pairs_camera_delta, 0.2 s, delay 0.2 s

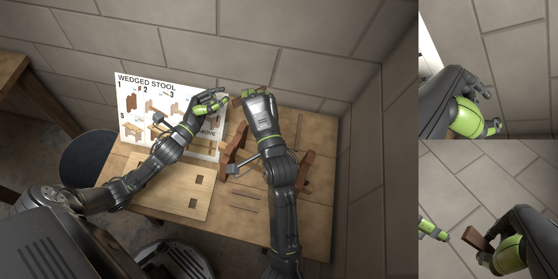R 103 -112 732, -1 -52 85, -34 -80 -49, 6, tips 16 32 124, 16 59 126, 7 45 63, -10 43 56, -22 42 51. L 38 -130 804, 90 -41 -14, 19 67 -72, 20, tips 15 -22 125, 15 -71 126, 6 -43 74, -10 -40 66, -21 -39 60. Base. Camera 1036, -2 -46 -89

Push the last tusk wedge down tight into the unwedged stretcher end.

R: position x=+6 y=-47 z=+26 rotation rx=+8.6 ry=-4.7 rz=+13.6 grip=-6 thumb thumb_x=+1 thumb_y=+10 thumb_z=-3 index index_x=+1 index_y=-11 index_z=-3 middle middle_x=+0 middle_y=+0 middle_z=+0 ring ring_x=+0 ring_y=-1 ring_z=+1 little little_x=+1 little_y=-1 little_z=+1 | L: position x=+0 y=+0 z=+0 rotation rx=+0.1 ry=+0.0 rz=+0.1 thumb thumb_x=+0 thumb_y=+0 thumb_z=+0 index index_x=+0 index_y=+1 index_z=+0 middle middle_x=+0 middle_y=+0 middle_z=+0 ring ring_x=+0 ring_y=+0 ring_z=+0 little little_x=+0 little_y=+0 little_z=-1 | base forward=+0 left=+0 turn_left=+0.0
